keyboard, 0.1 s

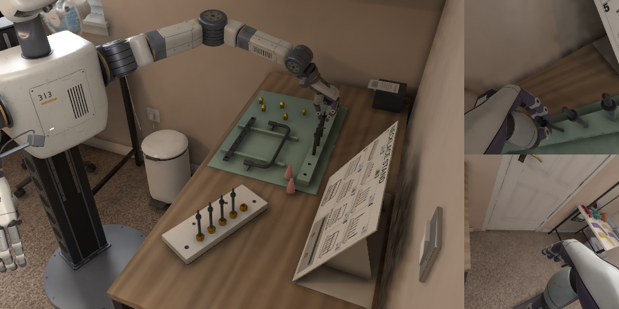R -436 655 547, 0 100 0, 39 0 -92, 96, tips 15 -12 123, 21 106 124, 4 106 125, -13 107 122, -28 104 102. L 310 779 1185, 0 100 0, -99 0 13, 7, tips 16 -34 125, 24 -55 126, 6 -56 126, -9 -40 63, -21 -39 57. Base. Camera 897, 0 62 78, 100 1 0

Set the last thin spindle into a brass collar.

L> x7 thumb -1 1 1 ring 0 -1 -1 little 0 -1 -1
